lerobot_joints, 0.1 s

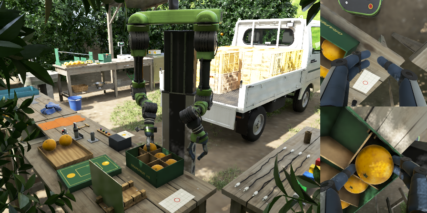R joints -40 -16 111 -15 -59 -156, 352 -21 917, -3 -1 -100, -94 -33 3, 71, tips 0 -44 145, 12 43 147, -12 45 147. L joints 2 -9 110 -35 -99 -95, 398 278 944, 1 -10 -99, -6 99 -10, 14, tips 0 16 145, 12 -15 147, -12 -15 147. Torso joints 783. Base. Camera 1524 577 1590, -87 -39 -30, -41 91 -1
{"right_j1.pos": -40.1, "right_j2.pos": -16.1, "right_j3.pos": 110.6, "right_j4.pos": -14.7, "right_j5.pos": -59.1, "right_j6.pos": -155.7, "right_grip.pos": 56, "right_thumb_x.pos": 0.0, "right_thumb_y.pos": -44.0, "right_thumb_z.pos": 145.2, "right_index_x.pos": 11.5, "right_index_y.pos": 43.1, "right_index_z.pos": 146.7, "right_middle_x.pos": -11.5, "right_middle_y.pos": 44.5, "right_middle_z.pos": 147.1, "left_j1.pos": 1.8, "left_j2.pos": -9.4, "left_j3.pos": 110.0, "left_j4.pos": -34.5, "left_j5.pos": -99.4, "left_j6.pos": -94.5, "left_grip.pos": 11, "left_thumb_x.pos": 0.0, "left_thumb_y.pos": 16.1, "left_thumb_z.pos": 145.2, "left_index_x.pos": 11.5, "left_index_y.pos": -14.7, "left_index_z.pos": 146.6, "left_middle_x.pos": -11.5, "left_middle_y.pos": -14.8, "left_middle_z.pos": 146.8, "t1.pos": 782.7, "forward.pos": 0.0, "left.pos": 0.0, "turn_left.pos": 0.0}

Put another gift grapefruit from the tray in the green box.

{"right_j1.pos": -40.2, "right_j2.pos": -16.3, "right_j3.pos": 110.7, "right_j4.pos": -14.7, "right_j5.pos": -58.8, "right_j6.pos": -155.6, "right_grip.pos": 45, "right_thumb_x.pos": 0.0, "right_thumb_y.pos": -34.0, "right_thumb_z.pos": 144.7, "right_index_x.pos": 11.5, "right_index_y.pos": 35.1, "right_index_z.pos": 146.2, "right_middle_x.pos": -11.5, "right_middle_y.pos": 36.0, "right_middle_z.pos": 146.6, "left_j1.pos": 1.8, "left_j2.pos": -9.5, "left_j3.pos": 110.1, "left_j4.pos": -34.6, "left_j5.pos": -99.5, "left_j6.pos": -94.5, "left_grip.pos": 11, "left_thumb_x.pos": 0.0, "left_thumb_y.pos": 16.2, "left_thumb_z.pos": 145.2, "left_index_x.pos": 11.5, "left_index_y.pos": -14.8, "left_index_z.pos": 146.6, "left_middle_x.pos": -11.5, "left_middle_y.pos": -14.9, "left_middle_z.pos": 146.8, "t1.pos": 782.8, "forward.pos": 0.0, "left.pos": 0.1, "turn_left.pos": 0.0}
